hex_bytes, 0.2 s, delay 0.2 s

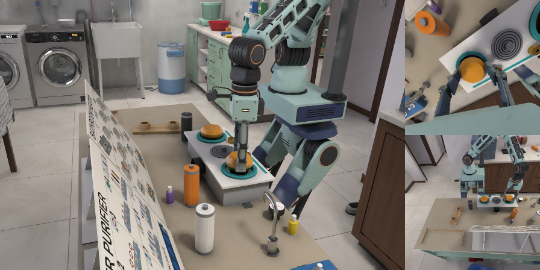R 107 432 817, 0 100 0, 0 0 100, 71. Base. Camera 1361, 1 41 91, 100 -2 0

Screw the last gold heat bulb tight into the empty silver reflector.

8008008008017F4D97860800800800
